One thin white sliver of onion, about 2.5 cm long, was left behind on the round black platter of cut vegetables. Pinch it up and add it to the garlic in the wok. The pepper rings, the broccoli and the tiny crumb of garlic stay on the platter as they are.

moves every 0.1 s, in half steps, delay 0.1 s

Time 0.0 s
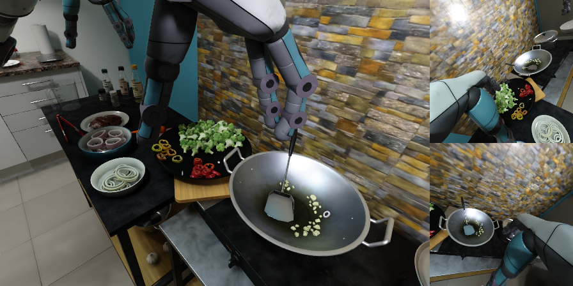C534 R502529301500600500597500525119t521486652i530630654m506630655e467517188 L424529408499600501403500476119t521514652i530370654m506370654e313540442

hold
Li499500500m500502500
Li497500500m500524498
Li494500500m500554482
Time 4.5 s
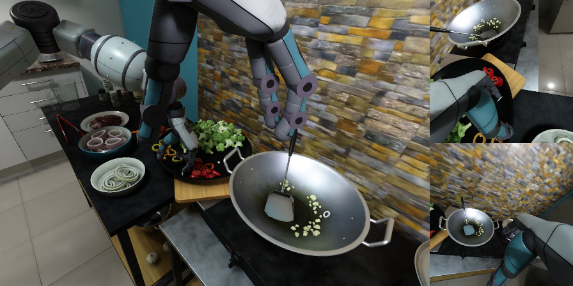C534 R502529301500600500597500524119t521486652i530630654m506630655e467517188 L467624399455589494412457519050t522490654i521394655m508445592e365526438

L502506501
L502506501
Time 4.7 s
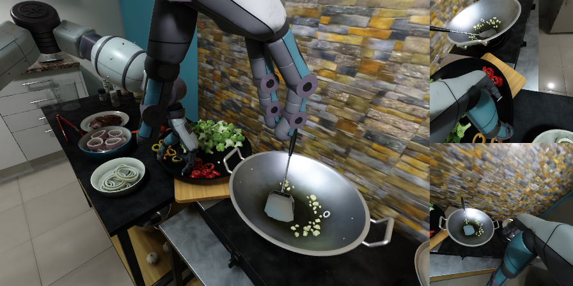C534 R502529301500600500597500524119t521486652i530630654m506630655e467517188 L467625399455589494412457519050t522490654i521394655m508445592e365527438

L500504500
hold
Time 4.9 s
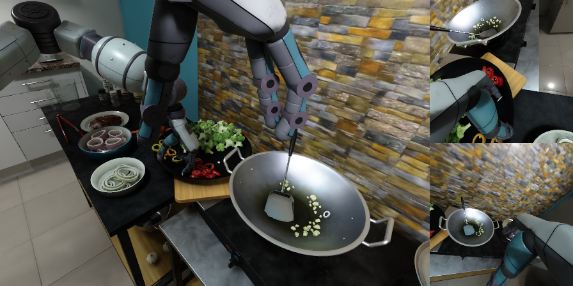C534 R503529301500600500597500524119t521486652i530630654m506630655e467517188 L467626399455589494412457519050t522490654i521394655m508445592e366527438

L500502500
L500504500
hold
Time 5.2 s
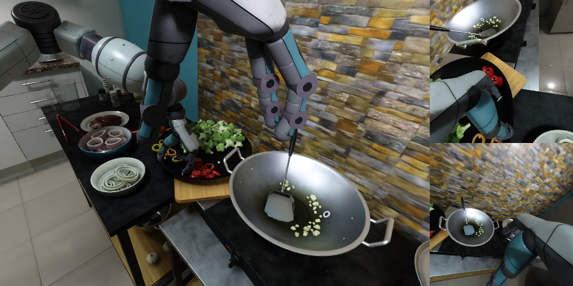C534 R502529301500600500597500524119t521486652i530630654m506630655e467517188 L467626399455589494412457519050t522490654i521394655m508445592e366527438

L500504500
L500500500
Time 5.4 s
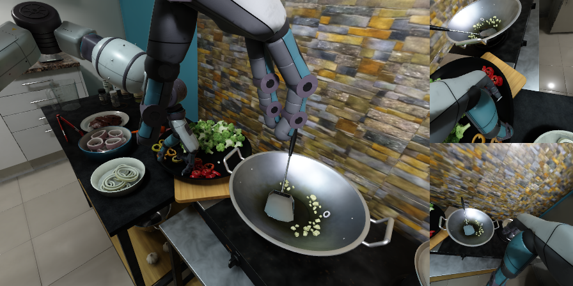C534 R502529301500600500597500524119t521486652i530630654m506630655e467517188 L467626399455589494412457519050t522490654i521394655m508445592e366527438

hold
hold
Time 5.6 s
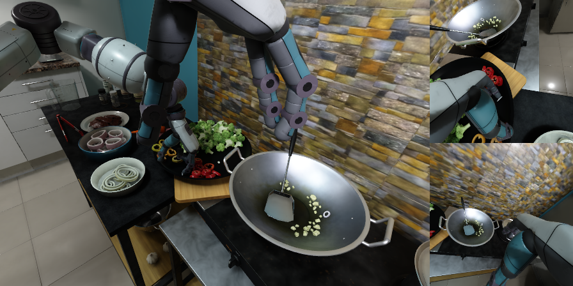C534 R502529301500600500597500524119t521486652i530630654m506630655e467517188 L467626399455589494412457519050t522490654i521394655m508445592e366527438

hold
hold
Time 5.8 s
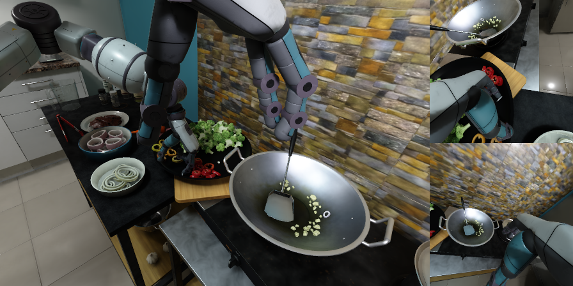C534 R502529301500600500597500524119t521486652i530630654m506630655e467517188 L467626399455589494412457519050t522490654i521394655m508445592e366527438

hold
L497500503499506502500
L493500506499512502500
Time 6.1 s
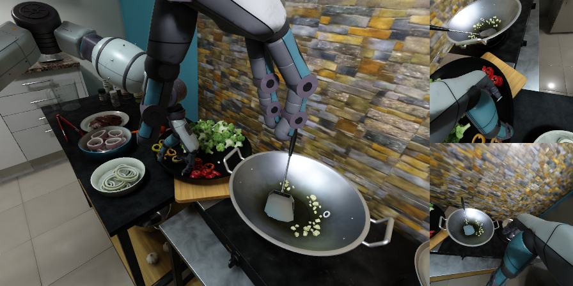C534 R502529301500600500597500524119t521486652i530630654m506630655e467517188 L467626399455589494412457519050t522490654i521394655m508445592e366527438

L490500508500518500500
L489500510500522500500
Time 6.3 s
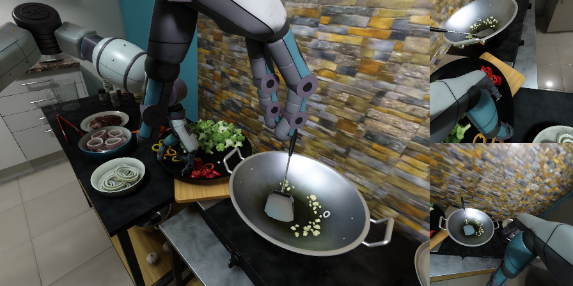C534 R503529301500600500597500524119t521486652i530630654m506630655e467517188 L466626400455589496413457523050t522490654i521394655m508445592e366528438

L491500511500526500500
L492500514500530500500
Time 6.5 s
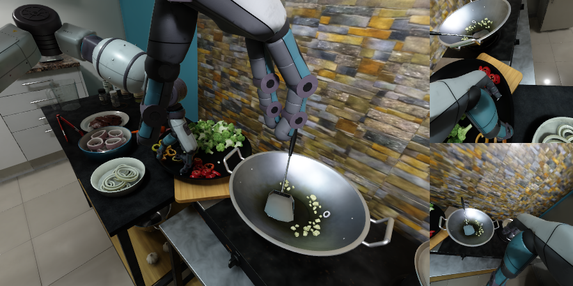C534 R502529301500600500597500524119t521486652i530630654m506630655e467517188 L465626401454589500415457531050t522490654i521394655m508445592e365529438

L491500516500530500500
L490500517500530500500
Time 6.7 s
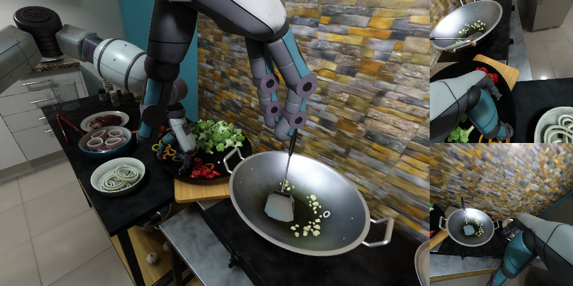C534 R502529301500600500597500524119t521486652i530630654m506630655e467517188 L464626402455589505419457539050t522490654i521394655m508445592e365530439

L492500518499530502500
L493500521500530500500
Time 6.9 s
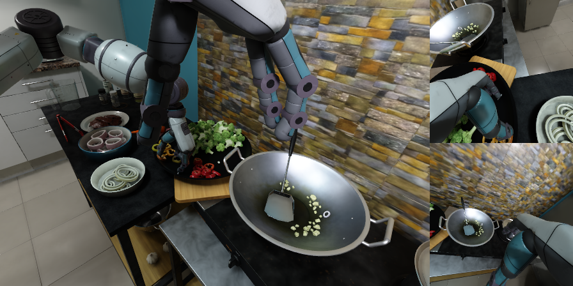C534 R503529301500600500597500524119t521486652i530630654m506630655e467517188 L463626404456589509423457548050t522490654i521394655m508445592e365531439

L495500520500528500500
L494500517500522500500
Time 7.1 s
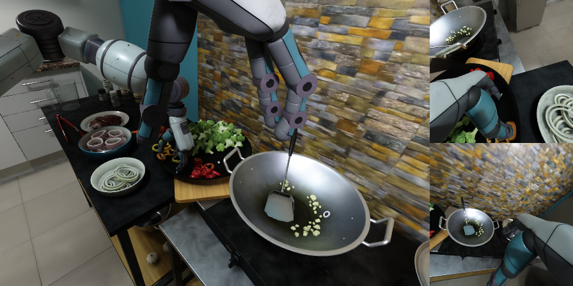C534 R503529301500600500597500524119t521486652i530630654m506630655e467517188 L463626407457589514429457556050t522490654i521394655m508445592e365532440

L498500510500514500500
hold
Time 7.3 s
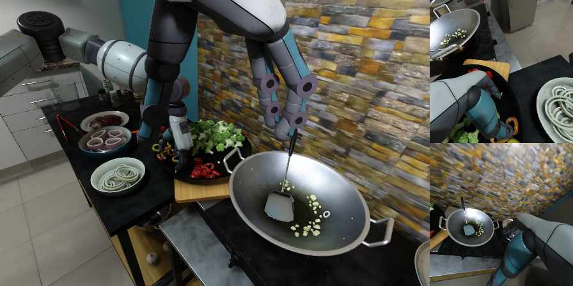C534 R503529301500600500597500524119t521486652i530630654m506630655e467517188 L462626408458589517433457561050t522490654i521394655m508445592e365533440

L500500500
hold
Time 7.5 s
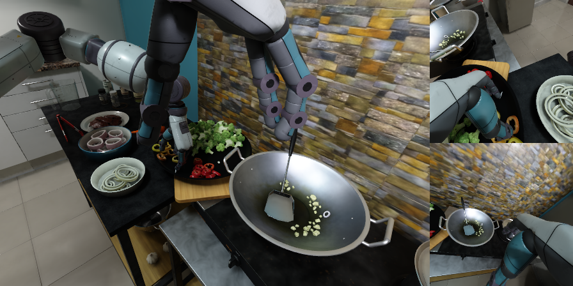C534 R502529301500600500597500524119t521486652i530630654m506630655e467517188 L462626409458589517434457562050t522490654i521394655m508445592e365533440

hold
L503496497t500496497i500503499
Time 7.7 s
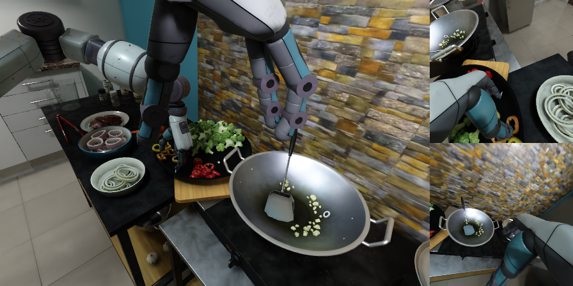C534 R503529301500600500597500524119t521486652i530630654m506630655e467517188 L462626409458589517434457561050t522490654i521394655m508445592e365533440

L506492496t501492490i501506493
L510490493500498496500t502488482i502509487
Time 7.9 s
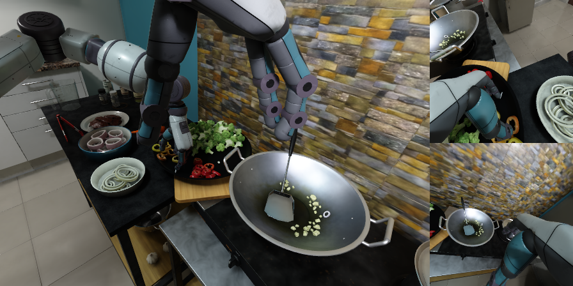C534 R502529301500600500597500524119t521486652i530630654m506630655e467517188 L462626408458589517434457561047t522488652i521396654m508445592e365533440

L510492493497496492500t502490483i503509483
L507496494496494489500t501492489i502509487
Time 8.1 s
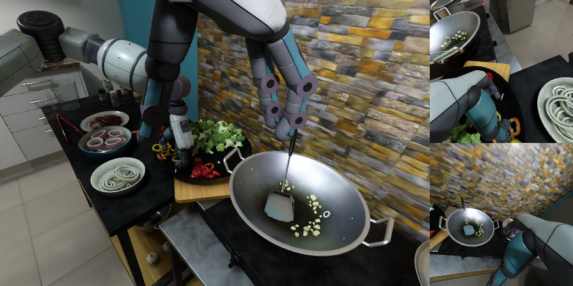C534 R503530301500600500597500524119t521486652i530630654m506630655e467517188 L464625408460590517433458561035t523479641i523403645m508445592e365533440

L504500495495494487500t501493495i502509493
L505504494496494485500t500491499i501510498
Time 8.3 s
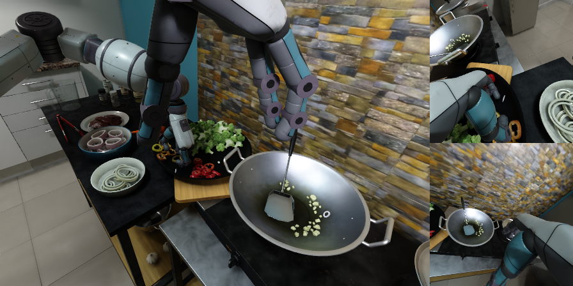C534 R503529301500600500597500524119t521486652i530630654m506630655e467517188 L464624407463592515430462560027t524475634i524409636m508445592e364533440

L505506494496494485500t500490500i501510500
L505506494494494484500t499495500i501510500
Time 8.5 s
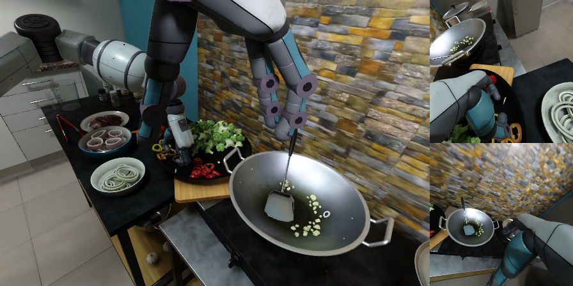C534 R502529301500600500597500524119t521486652i530630654m506630655e467517188 L465625406467594513427467559019t524470633i525415635m508445592e361535441

L503508493495494482500t500495500i501505500
L502510495495492482500t500494500i501505500
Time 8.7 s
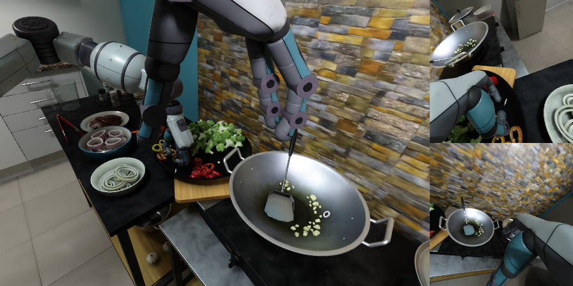C534 R503529301499600500597500524119t521486652i530630654m506630655e467517188 L466626405472596510424472558012t524465634i526421636m508445592e358537442

L504510495495492482500t500498500i500501500
L504512495493492481500t501500498i501506498m500500499
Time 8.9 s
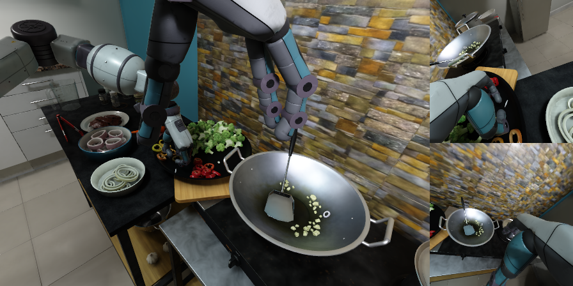C534 R502529301499600500597500524119t521486652i530630654m506630655e467517188 L466627405478597508421477556008t524462634i527423636m508445592e354539444

L502512495495492482500t500503500i500502500m500500501
L500514496494494484500t500499500i500501500
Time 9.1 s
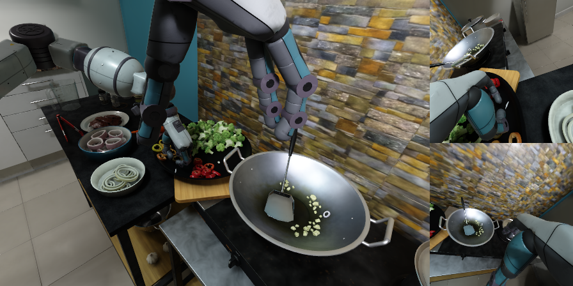C534 R503529301499600500597500524119t521486652i530630654m506630655e467517188 L467628404484599505418484555007t524463633i527425635m508445592e351542445

L502512496494494484500t500496501m500500501
L501514498496494485500t500495498i500504498m500500499
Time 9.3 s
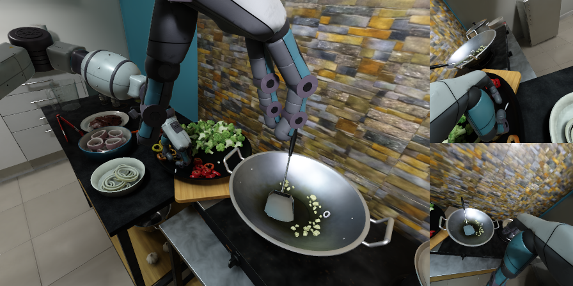C534 R502529301499600500597500524119t521486652i530630654m506630655e467517188 L468629403489599503416489553007t524463633i527425635m508446593e348544445

L501512498496494485500t501489495i502510495m500501496
L499510497497496488500t500500499i500499500m500501500
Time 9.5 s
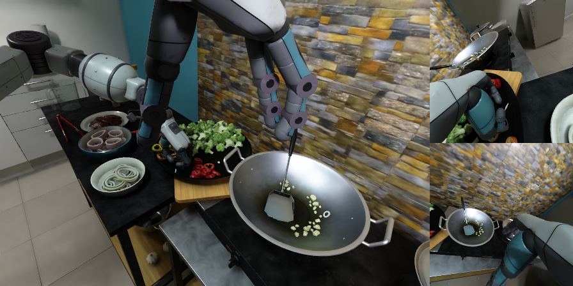C534 R502529301500600500597500524119t521486652i530630654m506630655e467517188 L468631403494600502414494551003t524459633i527427634m508446592e345547446

L499508497496496489500t500501502i499496502m500500501
L500504500
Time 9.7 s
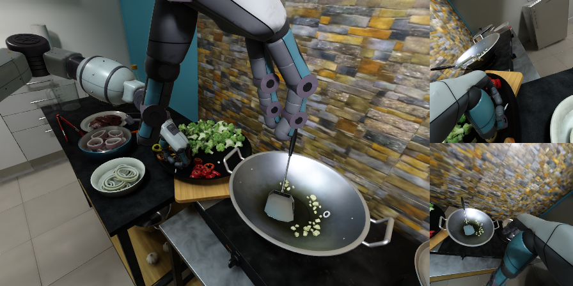C534 R502529301500600500597500524119t521486652i530630654m506630655e467517188 L468632403499600500414498550000t525456631i527429633m508447591e342549447

hold
hold
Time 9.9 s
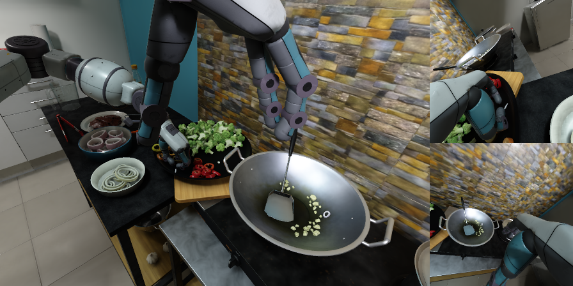C534 R502529301500600500597500524119t521486652i530630654m506630655e467517188 L468632403500600500413500550003t524459633i527425635m508446593e341551447

Lt500501500i500498500
L499506497
L497512497i500499500
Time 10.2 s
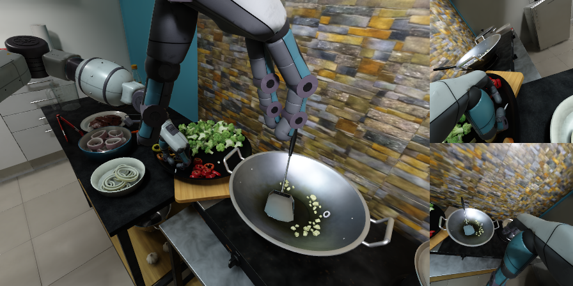C534 R503529301500600500597500524119t521486652i530630654m506630655e467517188 L468632403500600500413500550004t524459634i527424635m508446593e340551447

L497516497
L498514499
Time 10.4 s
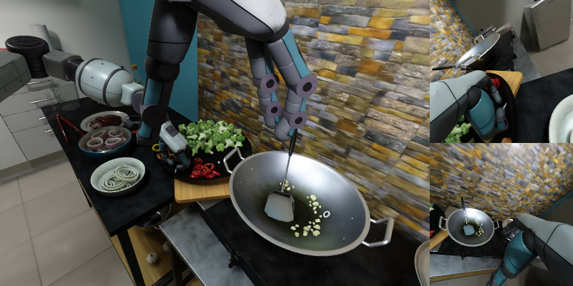C534 R502529301500600500597500524119t521486652i530630654m506630655e467517188 L468633402500600500413500550004t524459633i527424635m508446593e341551447

L498512499
L500510500
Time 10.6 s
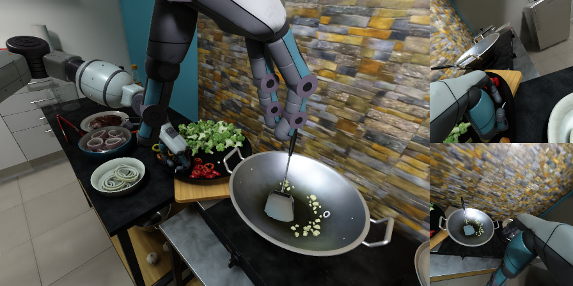C534 R503529301500600500597500524119t521486652i530630654m506630655e467517188 L468635402500600500413500550004t524459633i527424635m508446593e341551447

L500508500
L500506500
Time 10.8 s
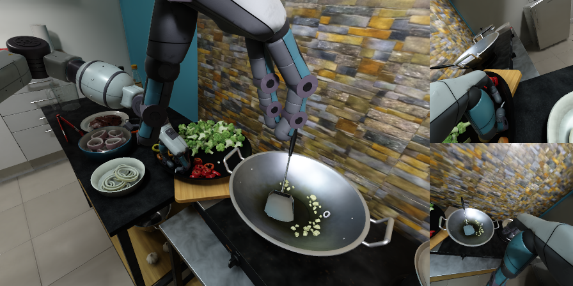C534 R502529301500600500597500524119t521486652i530630654m506630655e467517188 L468636402500600500413500550004t524459633i527424635m508446593e341551447

L500506500
L500506500
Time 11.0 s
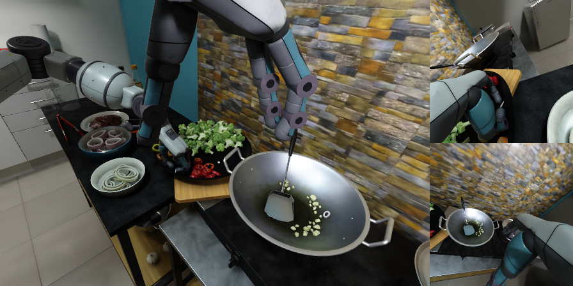C534 R503529301500600500597500524119t521486652i530630654m506630655e467517188 L468636402500600500413500550004t524459633i527424635m508446593e341551447

L500508500
hold
L500508500500502500500
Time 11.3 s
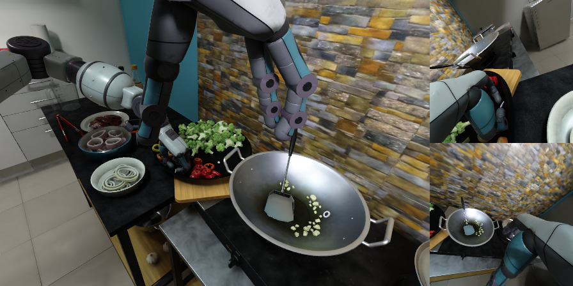C534 R502529301500600500597500524119t521486652i530630654m506630655e467517188 L468637402501600500413501550004t524459633i527424635m508446593e341551447

hold
Li499499501
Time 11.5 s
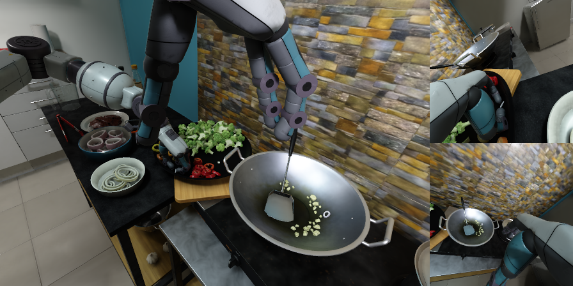C534 R502529301500600500597500524119t521486652i530630654m506630655e467517188 L468637402501600500413501550004t524459633i527424635m508446593e341551447

hold
Li499499502
Lt500497500i500502501
Lt500495500i501504501
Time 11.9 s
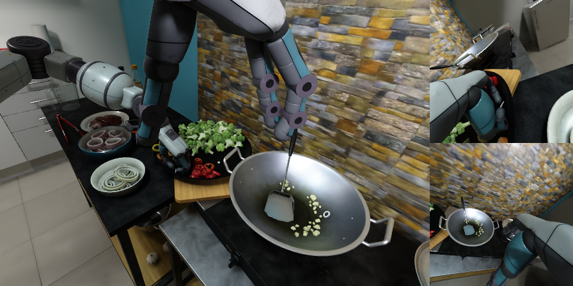C534 R502529301500600500597500524119t521486652i530630654m506630655e467517188 L468637402501600500414501550004t524459633i527424635m508446593e341552447

hold
Lt500496500i501504501
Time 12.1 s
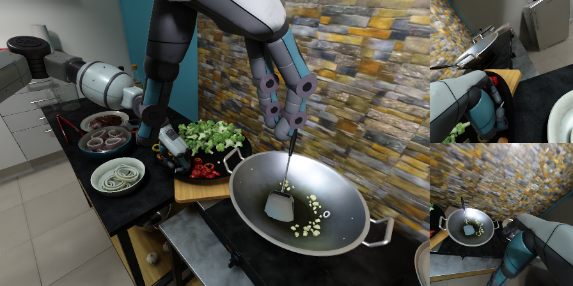C534 R502529301500600500597500524119t521486652i530630654m506630655e467517188 L468637402501600499414501550001t524457633i527426635m508446593e342552447

Li500504501
Lt500498501i500504501
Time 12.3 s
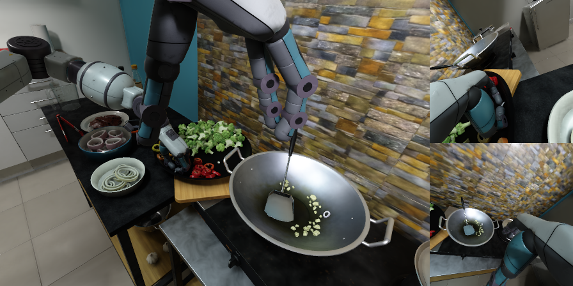C534 R502529301500600500597500524119t521486652i530630654m506630655e467517188 L468637402501600499414501550000t524455633i528429635m508446593e342552447

Lt500497500i500504501
Lt500497500i500503501
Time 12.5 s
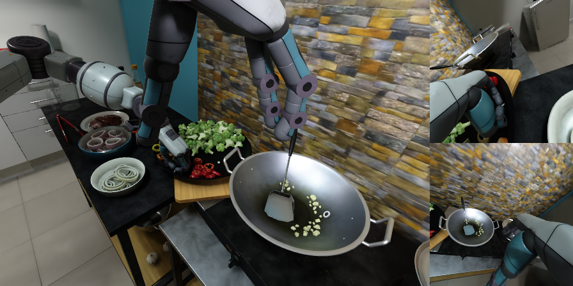C534 R502529301500600500597500524119t521486652i530630654m506630655e467517188 L468637402501600499414501550000t524454633i528432635m508446593e342552447

Lt500496500
Lt500500499i500501500
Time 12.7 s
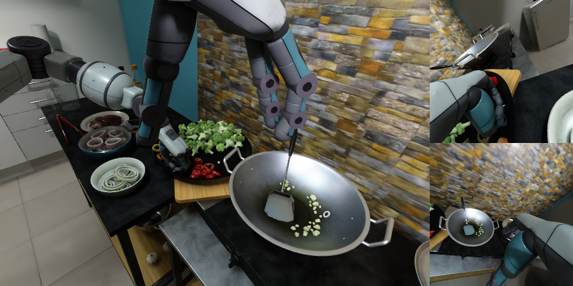C534 R502529301500600500597500524119t521486652i530630654m506630655e467517188 L468637402501600499414501550000t524452633i528434635m508446593e342551447

Lt500497497i500503498m500500498
Lt501494496i501506497m500501496
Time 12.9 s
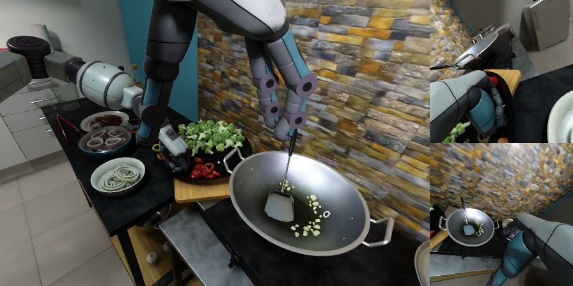C534 R502529301500600500597500524119t521486652i530630654m506630655e467517188 L468637402501600500414501550000t524452634i528434635m508446593e342551447

Lt501492496i501507497
Li501506497m500500496
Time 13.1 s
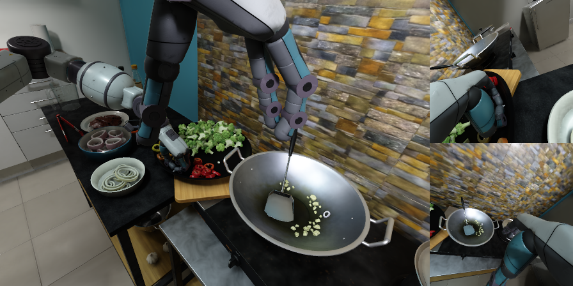C534 R502529301500600500597500524119t521486652i530630654m506630655e467517188 L468637402501600499414501550000t524453633i528434634m509446591e342551447

Lm500500496
Lm500500496
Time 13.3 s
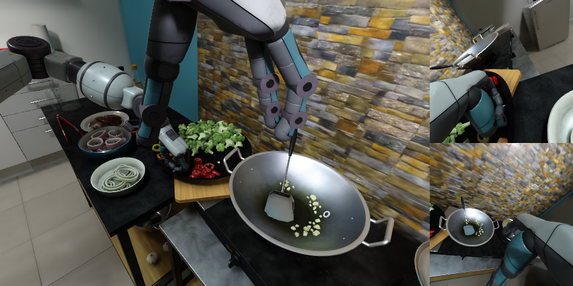C534 R502529301500600500597500524119t521486652i530630654m506630655e467517188 L468637402501600500414501550000t524453633i528434634m509447589e342551447

Lm500500496
hold
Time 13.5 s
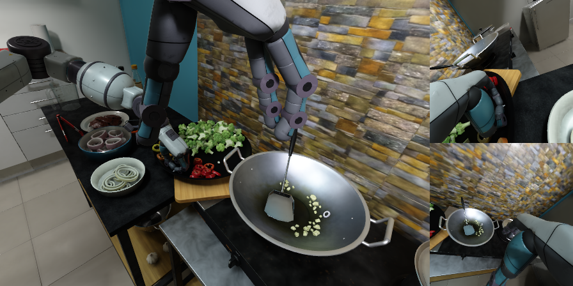C534 R502529301500600500597500524119t521486652i530630654m506630655e467517188 L468637402501600500414501550000t524453633i528434634m509446586e342551447

L497508501m500500496
hold
